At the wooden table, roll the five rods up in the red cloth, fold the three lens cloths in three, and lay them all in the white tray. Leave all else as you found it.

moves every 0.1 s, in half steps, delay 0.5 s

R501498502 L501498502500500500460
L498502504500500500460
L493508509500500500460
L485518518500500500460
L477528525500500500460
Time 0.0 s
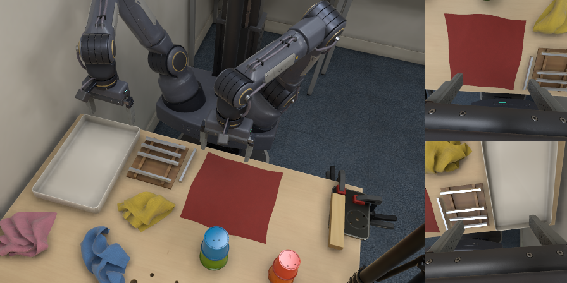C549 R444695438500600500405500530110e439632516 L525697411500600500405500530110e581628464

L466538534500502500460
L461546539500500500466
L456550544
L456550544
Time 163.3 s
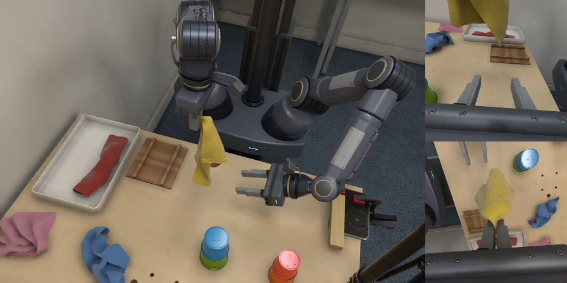C549 R504659400500600499466499406003e501634471 L535717402410533528530500595050e622645432

L486490508502506503500
L475484512503508505500
L465478516501508506500
L457474518501508506495
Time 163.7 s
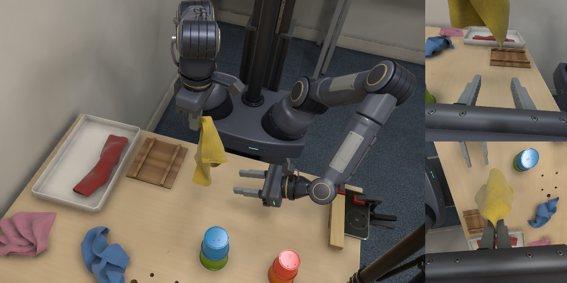C549 R504659400500600499466499406003e501634471 L535717402409531528530500595050e622646431

L456476519501510506500
L454480520504510507500
L454484520504510507500
L457488521502508508500
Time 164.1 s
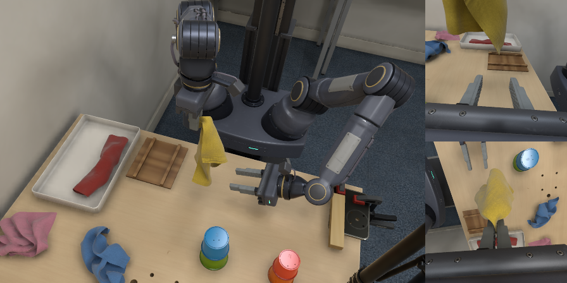C549 R504659400500600499466499406003e501634471 L530714404410527533534500594045e621646430

L460492519501508506500
L470494513501508506500e478510485
L480496509502506503500
hold
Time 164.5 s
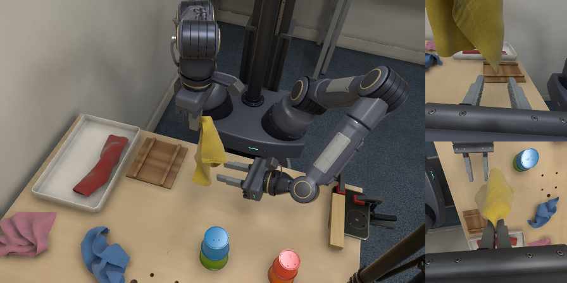C549 R504659400500600499466499406003e501634471 L521710408411522540541499591040e617648426

L498498504
hold
hold
hold
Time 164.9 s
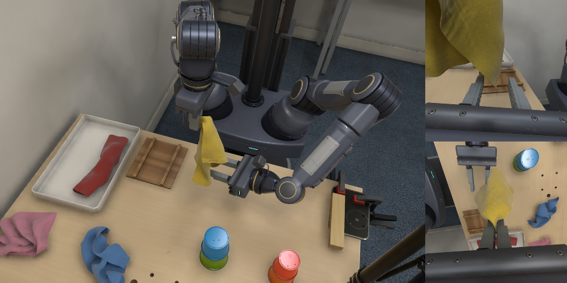C549 R504659400500600499466499406003e501634471 L514709411413518545546500589040e613650423

hold
hold
hold
L501498502
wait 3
L499500503500500500494
hold
hold
L500498500
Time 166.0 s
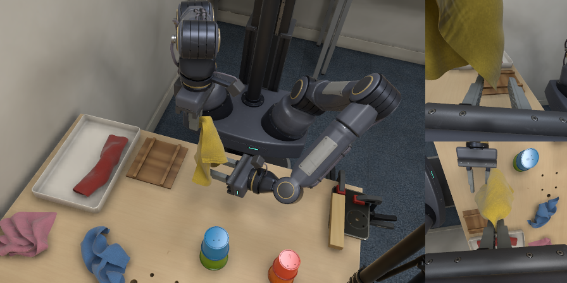C549 R504659400500600499466499406003e501634471 L514709411413518545546500589040e613650423

hold
L501498502498500501494
hold
L499498503500500500494
hold
L499500503500500500494
hold
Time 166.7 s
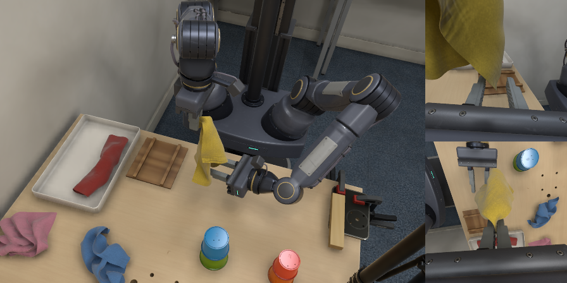C549 R504659400500600499466499406003e501634471 L514709411413518545546500589028e613650423

L500500500500500500494
L498498501
L499498503500500500497
hold
